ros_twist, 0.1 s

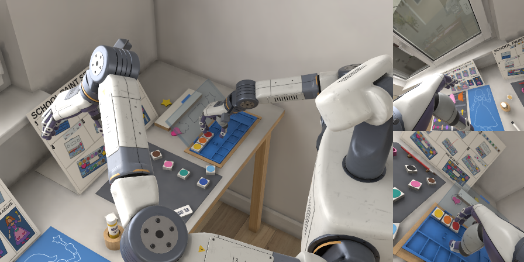R 438 -551 44, 0 0 -100, 94 -33 0, 44, tips 15 18 125, 24 77 126, 7 78 127, -10 40 66, -21 40 59. L 626 -11 517, 0 0 -100, -100 0 0, 96, tips 15 12 123, 21 -106 124, 4 -106 125, -13 -107 122, -28 -104 102. Base. Camera 204 746 1310, 16 -70 -69, -98 -21 -1

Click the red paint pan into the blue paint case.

right_twist: {linear: {x: 0.111, y: 0.135, z: 0.085}, angular: {x: 0.01, y: 0.00, z: 0.34}}
right_gripper: {position: 0.043}
right_thumb: {thumb_x: 0.000, thumb_y: 0.000, thumb_z: 0.000}
right_index: {index_x: -0.006, index_y: -0.011, index_z: -0.006}
right_middle: {middle_x: -0.004, middle_y: -0.029, middle_z: -0.010}
right_ring: {ring_x: 0.000, ring_y: 0.000, ring_z: 0.000}
right_little: {little_x: 0.000, little_y: 0.000, little_z: 0.000}
left_twist: {linear: {x: 0.000, y: 0.000, z: 0.000}, angular: {x: 0.00, y: 0.00, z: 0.00}}
left_gripper: {position: 0.096}
left_thumb: {thumb_x: 0.000, thumb_y: 0.000, thumb_z: 0.000}
left_index: {index_x: 0.000, index_y: 0.000, index_z: 0.000}
left_middle: {middle_x: 0.000, middle_y: 0.000, middle_z: 0.000}
left_ring: {ring_x: 0.000, ring_y: 0.000, ring_z: 0.000}
left_little: {little_x: 0.000, little_y: 0.000, little_z: 0.000}
cmd_vel: {linear: {x: 0.000, y: 0.000}, angular: {z: 0.00}}
